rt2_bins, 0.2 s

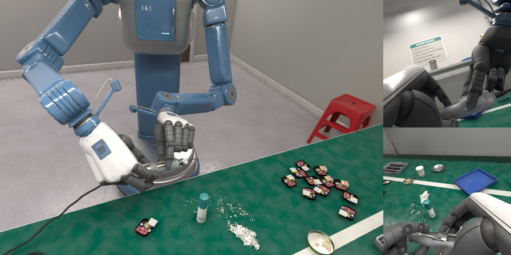R 867 -5 144, -41 48 -77, 89 37 -25, 28, tips 22 41 177, 34 90 178, 9 90 178, -14 61 79, -31 59 72. L 833 47 136, 81 -6 -59, -57 -35 -75, 12, tips 22 -44 175, 23 -92 178, 9 -62 99, -14 -57 88, -30 -57 80. Camera 1395 39 654, -82 11 -56, 8 99 7

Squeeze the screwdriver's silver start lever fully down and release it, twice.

0 128 128 128 128 128 128 231 128 128 128 128 128 128 128 128 128 128 128 128 128 128 128 128 128 128 128 128 128 255 128 128 128 128 129 127 128 128 126 128 127 126 128 127 127
